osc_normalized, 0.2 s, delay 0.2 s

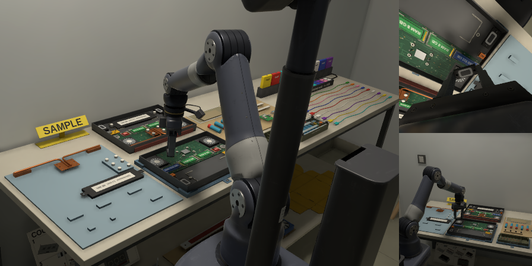R 532 -167 94, -3 4 -100, -77 64 5, 51. Base. Camera -409 768 809, 59 -67 -44, -71 -70 10

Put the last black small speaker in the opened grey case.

[-0.124, -0.347, -0.001, 0.007, 0.013, 0.265, 0.21, 0.000, 0.000, 0.000]
